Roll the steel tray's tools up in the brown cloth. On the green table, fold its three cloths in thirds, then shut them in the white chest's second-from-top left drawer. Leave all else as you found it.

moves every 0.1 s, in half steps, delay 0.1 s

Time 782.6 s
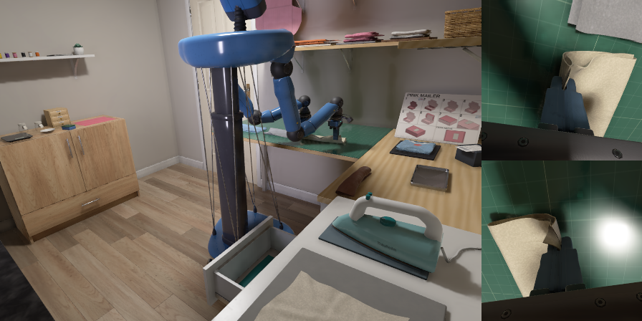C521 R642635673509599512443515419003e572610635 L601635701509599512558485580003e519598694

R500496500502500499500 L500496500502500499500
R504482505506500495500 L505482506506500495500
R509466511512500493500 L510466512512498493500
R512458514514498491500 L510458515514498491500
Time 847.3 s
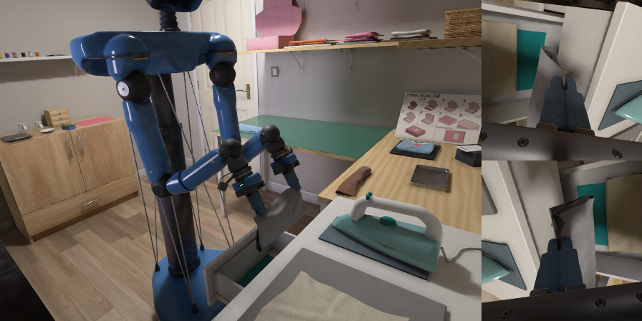C521 R513626447539586467434551556003e423612490 L548627489539586467566449444004e486612568

R517570486 L520574486
R515570487 L518574487
R515570487 L515572487499502498500
R514570488 L514572488
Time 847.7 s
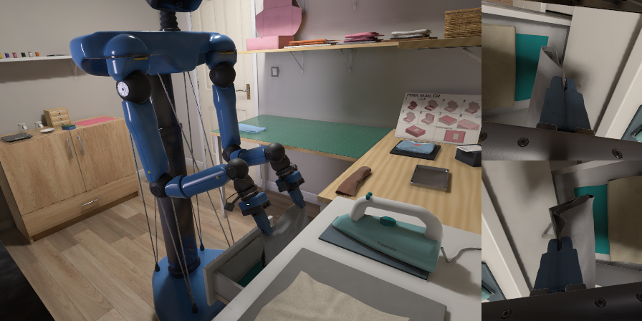C521 R517642444539586467435551556003e421612490 L552644486539586467566449444004e485613569

R512564492 L514568491
R509558492 L509562492500498500500
R508556494498502501500 L506560495
R506556495 L506558495502500499500
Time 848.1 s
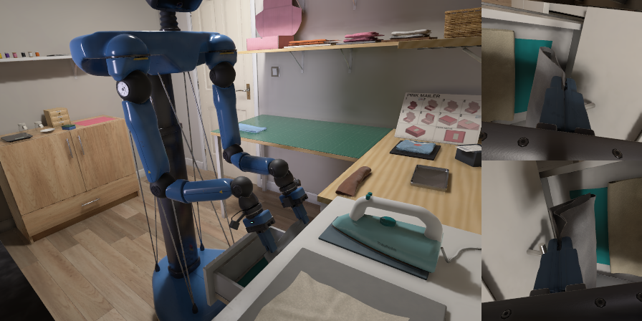C521 R520658441539586467435551556003e423612490 L555661484539586467566449445004e486612568

R505554496 L506558495
R505554496 L506558495
R506554495501500502500 L505558496501500502500
R506554495 L505558496
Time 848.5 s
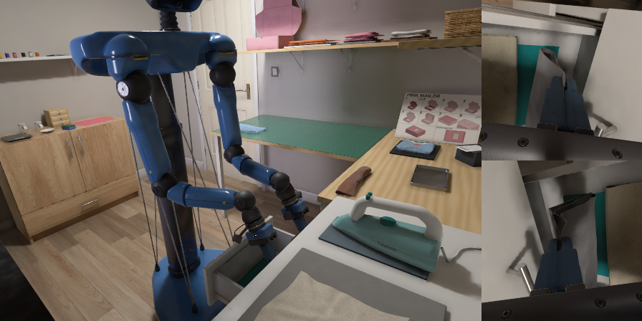C521 R521669441538586466435551556003e424612489 L557673483539586467565449444004e487612566

R503554497 L503556497
R500548500498502501500 L500552500503500500500
R492540506501502504500 L494542505504498502500
R486534512504502507500 L489532509505498503500
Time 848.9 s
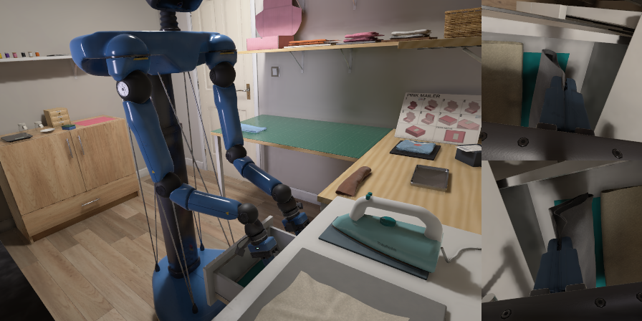C521 R521682440536587466434550556003e428611488 L557686482539587469566451443004e490611562

R483528514505500509500 L483528514508498504500
R482526516505500509500 L482524516510498505500
R480526517505502509500 L482524516508500506500
R480524517503502510500 L482522516508500506500
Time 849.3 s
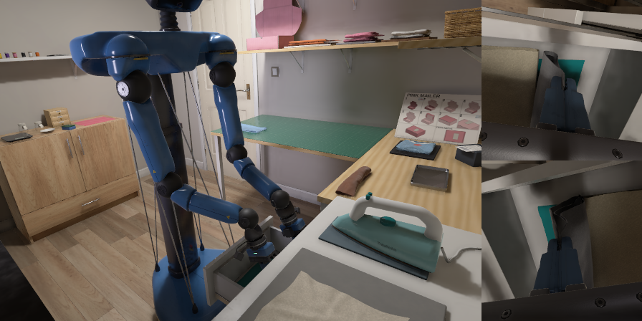C521 R518689443531590469431544558003e428611488 L554693485536590475568456442004e491611561

R482522516505502509500 L482522516508498506500
R482522516505500509500 L483522514508498506500
R483522514505500509500 L483520514508500506500
R483522514506500508500 L485518513506500508500
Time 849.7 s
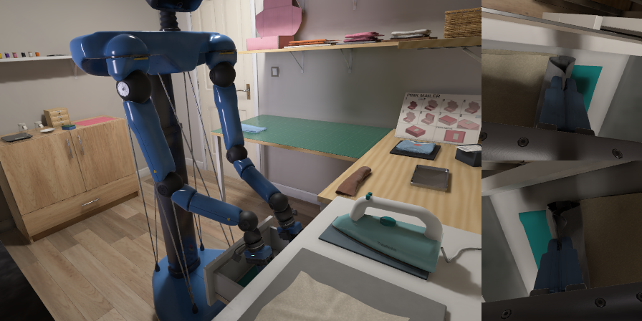C521 R514694446525592471429538560003e429611488 L550697488532592480571462440004e491611561

R483522514506500508500 L485520513506500508500
R482522516505502509500 L485520513508500506500
R482522516505502509500 L483520514509500508500
R483520514506500508500 L485518513506500508500
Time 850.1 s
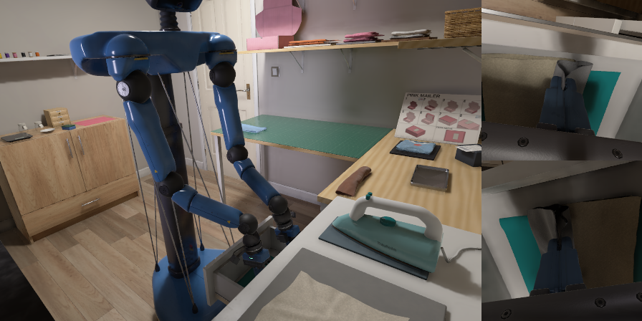C521 R510699450519595475428531562003e430611488 L547702491528595485572469438004e491611560

R489512509505500506500 L491512508504500505500
hold
R500500500500500500500
hold
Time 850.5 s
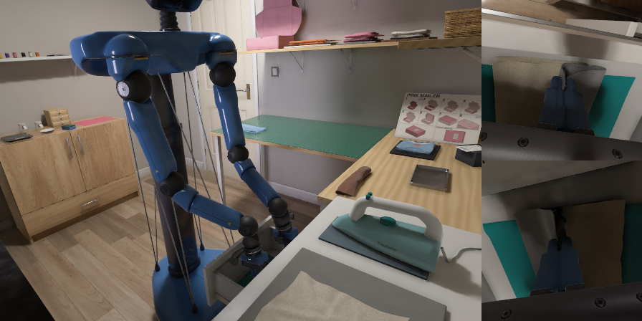C521 R508702451515596478427526563003e431610488 L545704493524596489573474437004e492610559

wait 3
L503500500
hold
L500498500
hold
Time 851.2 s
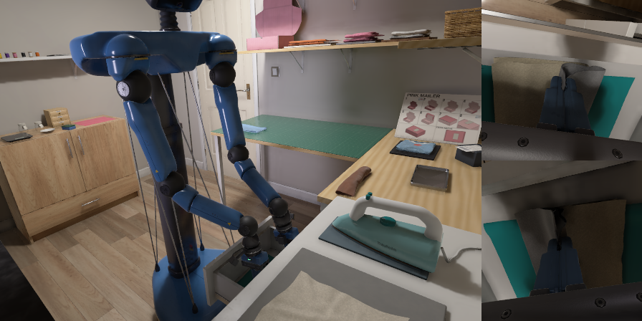C521 R508702451515596478427526563003e431610488 L545704493524596489573474437004e492610558

hold
L500500500
R498502501 L498502501
R492510506503500503500 L494508505503500500500
R485516513502500506500 L488512510505500503500
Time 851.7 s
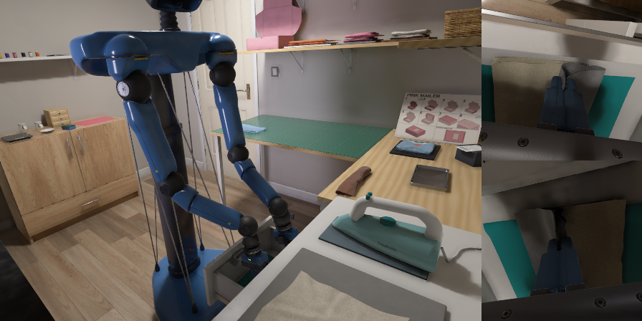C521 R508702452515596478427526563003e431610488 L545704493524596488573474437004e492610559

R483518514502500506500 L486514512505500503500
R483518514502500506500 L486514512505500503500
R485518513504500505500 L486514512504498505500
R485518513504500505500 L488512510504498505500
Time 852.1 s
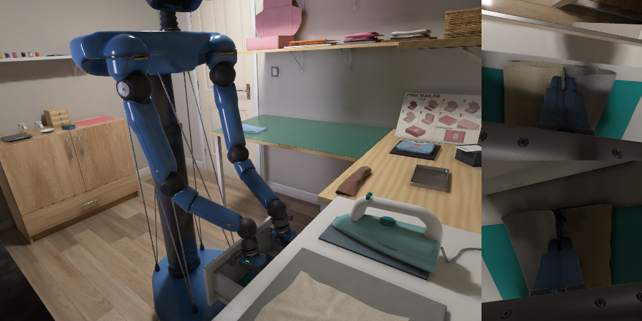C521 R505706454511597480426522563003e431610488 L542708495522597492574478436004e492610558

R486516512 L489512509
R488512510500500503500 L492510506
R486512509501500502500 L492508506501500502500
R489512509501500502500 L492506506
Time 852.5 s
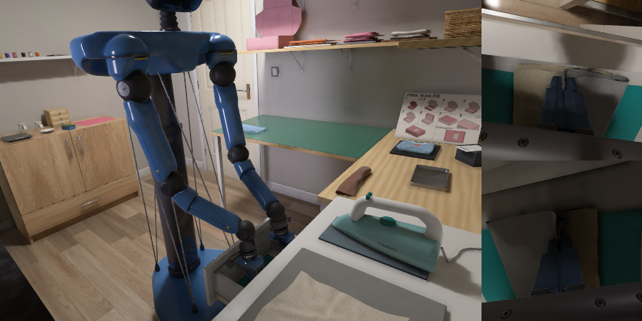C521 R501710457508598481425519563003e431611488 L540711497520598494575481437004e492610558

R489512509501500502500 L492506506501500502500
R491510508 L494508508
hold
R497500503
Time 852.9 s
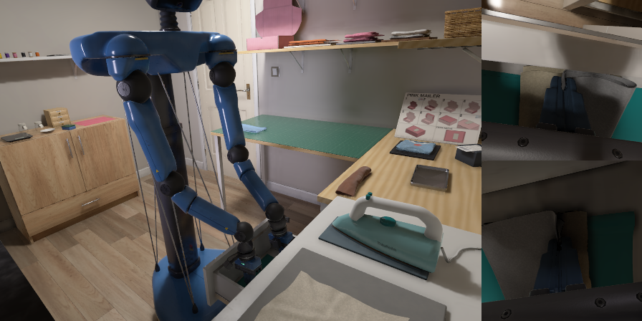C521 R499712459508598482425518564003e430611489 L538712499519598495575482436004e492610558

hold
hold
hold
R500500500501502502510 L499498498501500502500
R498498501501500502509 L497498500501500502508
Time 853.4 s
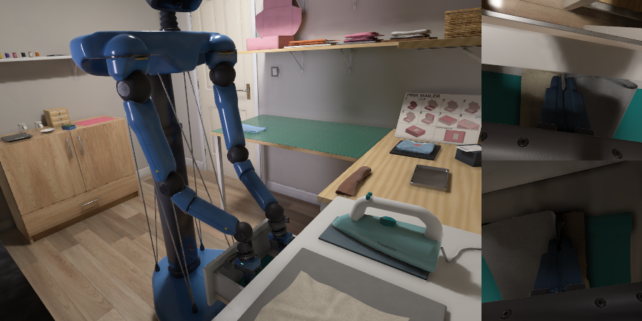C521 R499712459508598482425518564003e430611489 L538712499519598495575483436004e492610558

R498498501501500502500 L498498501501500502500
R497498503503500503518 L497498503501500502517
R495498504504500505500 L495498504503500503500
R495500504504500505518 L492500506504502505509
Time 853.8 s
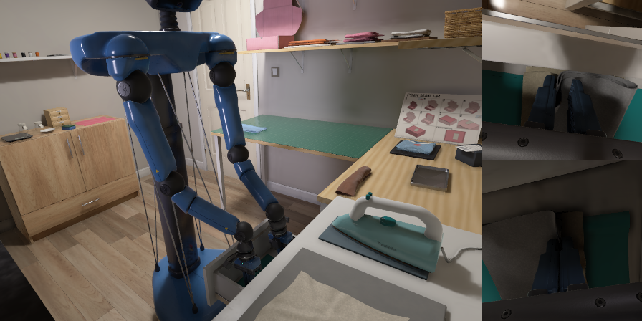C521 R498712460506598484425515564012e431611488 L538712499517598496575484436021e492610558

R494500505504500505500 L491500508505500506500
R492498506504500505500 L491500508505500506500
R491498508505500506500 L488500510505500506500
R491500508506500508500 L485500513506500508500
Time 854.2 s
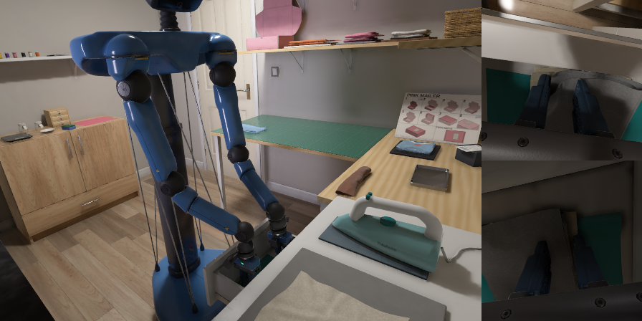C521 R497712461502599487424510565030e431610488 L536712501513599500576490435030e492610558

R491500508506500508500 L482500516506500508500
R489500509506500508500 L483500514506500508500
R488500510506500508500 L483500514506500508500
R488500510506500508500 L485500513506500508500
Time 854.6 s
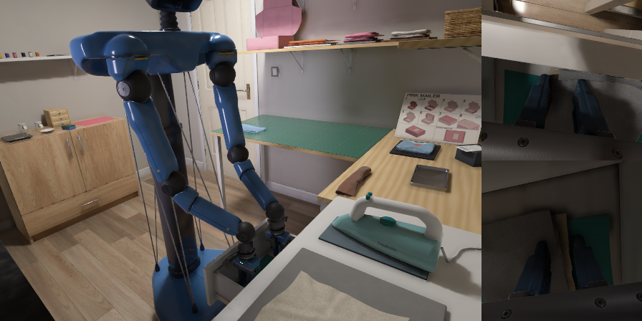C521 R495712463496600492424503565030e433610488 L532712504507600505576498435030e492610558

R489500509508500509500 L483500514506500508500
R491500508506500508500 L485500513506500508500
R495500504504500505500 L489500509
R497500503
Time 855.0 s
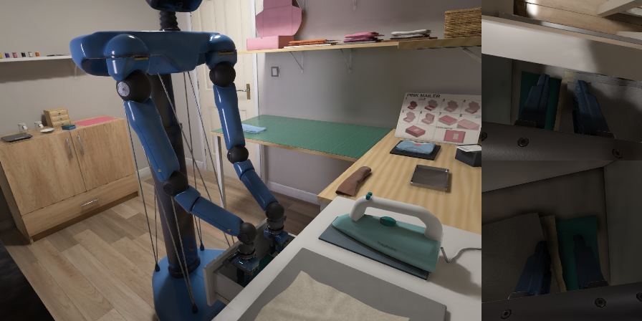C521 R493712464491600496424496565030e434610487 L529712506502600509576504435030e492610558

hold
hold
R503482497499500498500 L505482496
R506462495497500497500 L508462494497500497500
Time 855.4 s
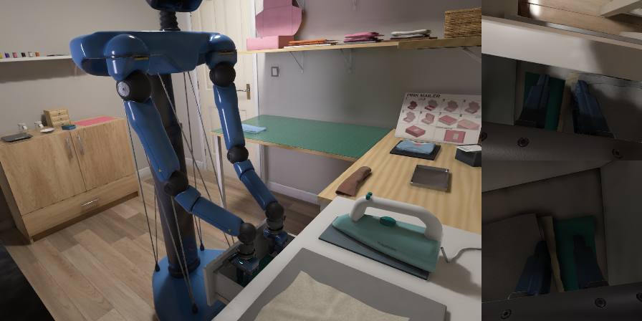C521 R492712465490599497424495565030e434610487 L528712507502600510576505435030e492610558

R508454494496500495500 L506454495
R508454494496500495500 L505454496497500497500
R508450494496500495500 L508450494496500495500
R509444492498500494500 L509444492496500495500
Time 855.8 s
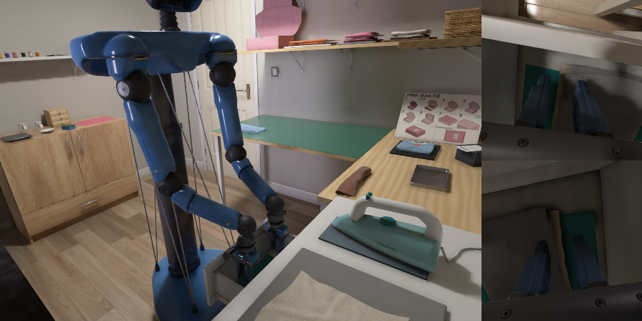C521 R494703463493600494424499565030e429611489 L530703505504600508576502435030e489611563

R509440492498500494500 L509440492495500497500
R508442494498500494500 L508444494495500497500
R502466496 L505466496
R502490499
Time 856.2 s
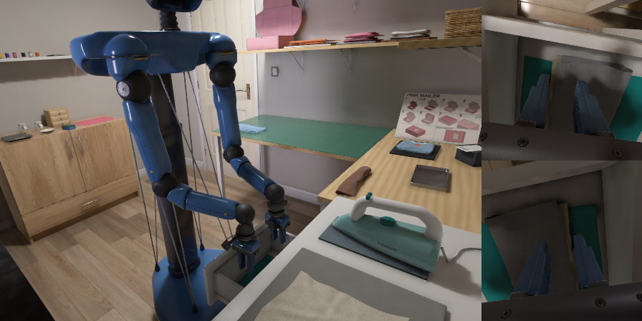C521 R496690462498600493424503565030e423612490 L532690504507600504576497435030e486612567

R502500499
L500500500
hold
R500494500 L500496500
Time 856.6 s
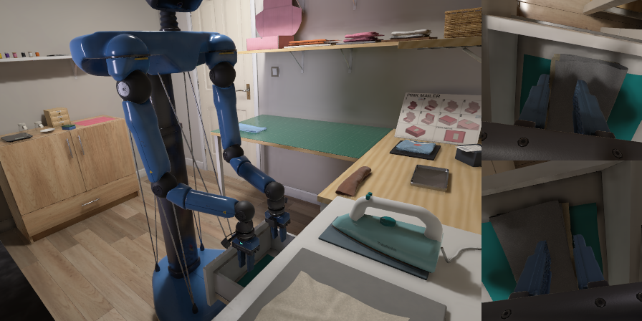C521 R496689462498600493424503565030e423612490 L532689504507600504576497435030e486612567

R499474496500500497500 L498474494496500498500
R499452490498500494503 L497450487493500498503
R497442487498500494500 L494440484493500498500
R497440487498500494504 L494440484495500497500
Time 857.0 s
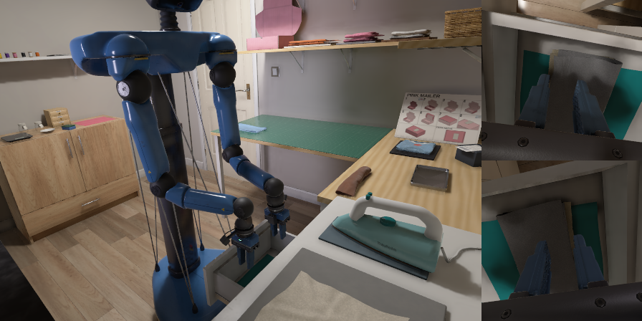C521 R496683460501600492424506565030e421612491 L532683502508600501576494435030e485613569

R498438488498500494500 L496440485495500497500
R499436490498500494500 L498436486493500498500
R502434493496500493500 L499432490493502495500
R502430496495500491500 L498430494493502495500
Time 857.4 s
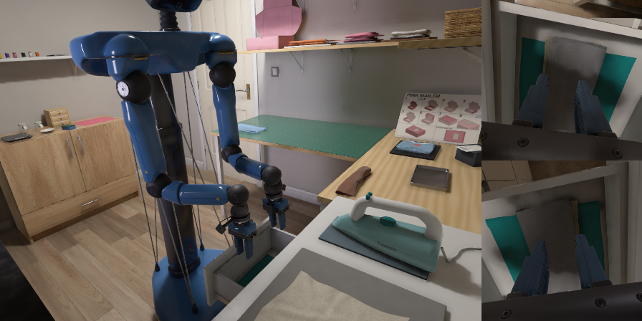C521 R496667458506599490425511565034e417613492 L531667498511599495576489436033e484613570

R502426499495500491500 L497426497492500494500
R500424500495500491500 L500424497492500494500
R501424502495498491500 L502426499492500494500
R503424500495498491500 L502424499492500494500
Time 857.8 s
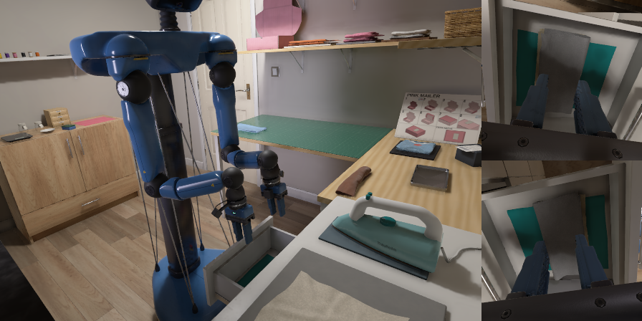C521 R496653457513598486425518564034e415613493 L531653498515598490575482436033e483613572

R504424499495500491500 L502424499492500494500
R503424500495500491500 L500424497491500492500
R502424499495500491500 L500424497492500491500
R500430500494500492500 L499430498494500492500
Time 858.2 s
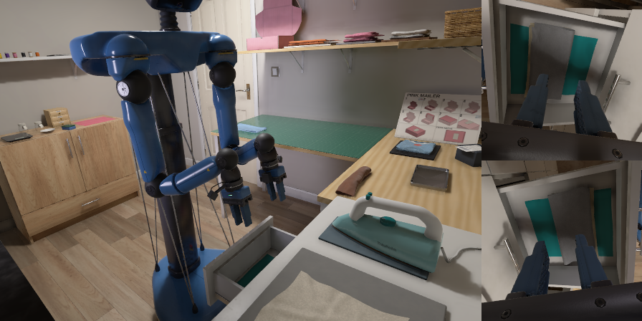C521 R496634457521596482427527562034e417613492 L531634497521596482573472438033e484613570

R500458500496500495500 L500456500
hold
R502500499 L502500499
hold
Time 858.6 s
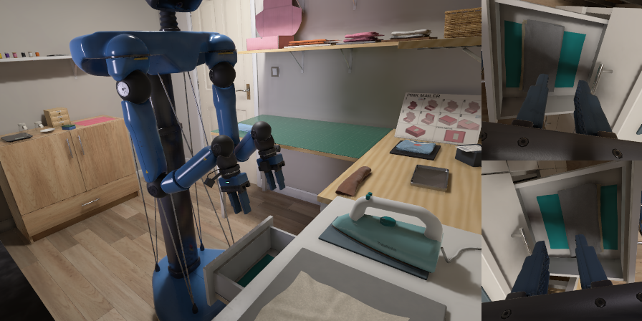C521 R496626457523595480428531562034e419613492 L531626497524595480572469438033e485613569

hold
hold
B500501502
B499505509
B497511519
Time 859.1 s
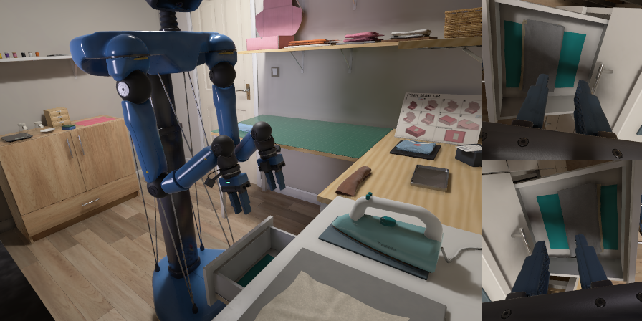C521 R497626457523595480428531562034e419613492 L531626497524595480573469439033e485613569

R501498504 B495518529
B493524538
B491529547
B489532554
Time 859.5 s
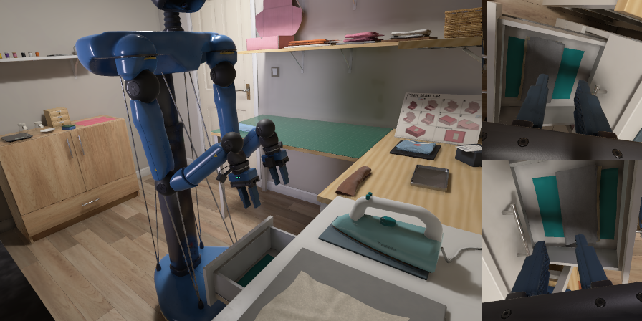C521 R507627470525595482423531556034e427613498 L538626512525595483577469445033e486613580

B488536561
B487539567
B486542572
B485544575
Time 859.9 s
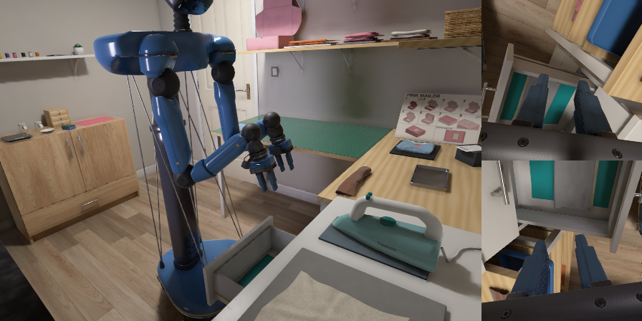C521 R526626501528595487414531540034e442613514 L548626549528595488586469460033e485613605

B485545578
B484546580
B484546579
B485545576
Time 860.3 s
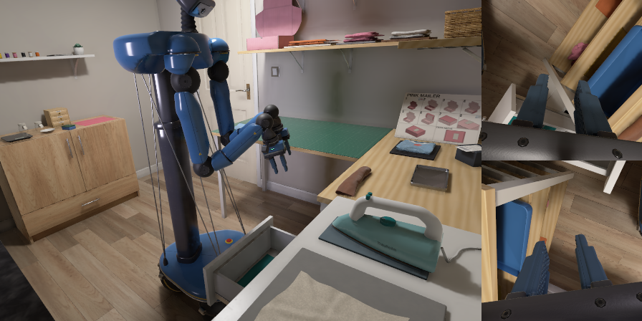C521 R542627551530595495406530516034e459613544 L551627603530595495594469485033e473613644

B485543574
B486541571
B487538565
L498498498 B489535558
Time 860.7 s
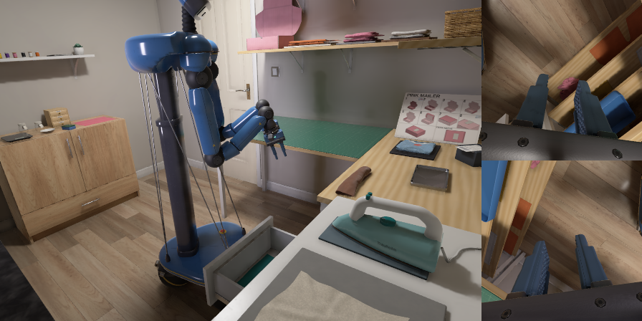C521 R545626590530595501405531497034e465613563 L544627643531595501595469504033e461613664

B491531552
B493526544
B494520535
B495515526
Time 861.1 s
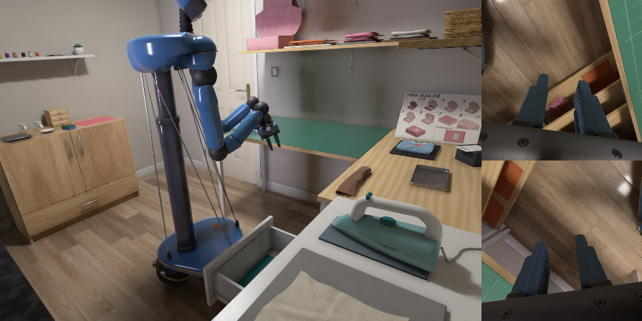C521 R542626622530595506407531481034e467613582 L532626674530595506593469519033e448613681

R501500496 B497509516
B500504507
B504505508
B509514518
